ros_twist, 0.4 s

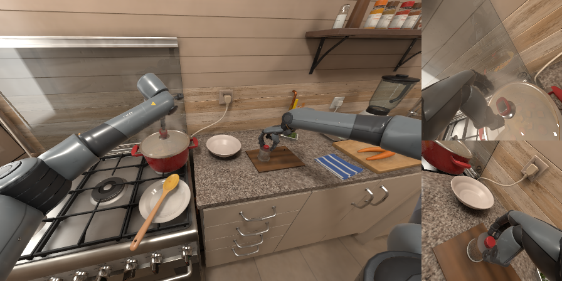R 619 -450 95, 0 0 -100, 94 35 0, 35, tips 16 21 123, 26 73 125, 6 73 124, -13 40 67. L 760 44 227, 12 3 -99, -97 -19 -12, 62, tips 17 -7 124, 27 -86 125, 6 -86 125, -16 -86 121. Base. Head -15 34. Camera 135 -23 520, 80 -22 -56, -26 -97 0

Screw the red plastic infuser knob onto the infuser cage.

right_twist: {linear: {x: 0.003, y: 0.003, z: 0.004}, angular: {x: -0.01, y: -0.01, z: 1.74}}
right_gripper: {position: 0.035}
right_thumb: {thumb_x: 0.000, thumb_y: 0.000, thumb_z: 0.000}
right_index: {index_x: 0.000, index_y: 0.000, index_z: 0.000}
right_middle: {middle_x: 0.000, middle_y: 0.000, middle_z: 0.000}
right_ring: {ring_x: 0.000, ring_y: 0.000, ring_z: 0.000}
left_twist: {linear: {x: 0.000, y: 0.000, z: 0.000}, angular: {x: 0.00, y: 0.00, z: 0.00}}
left_gripper: {position: 0.062}
left_thumb: {thumb_x: 0.000, thumb_y: 0.000, thumb_z: 0.000}
left_index: {index_x: 0.000, index_y: 0.000, index_z: 0.000}
left_middle: {middle_x: 0.000, middle_y: 0.000, middle_z: 0.000}
left_ring: {ring_x: 0.000, ring_y: 0.000, ring_z: 0.000}
cmd_vel: {linear: {x: 0.000, y: 0.000}, angular: {z: 0.000}}
head: {pan: 0.00, tilt: 0.00}
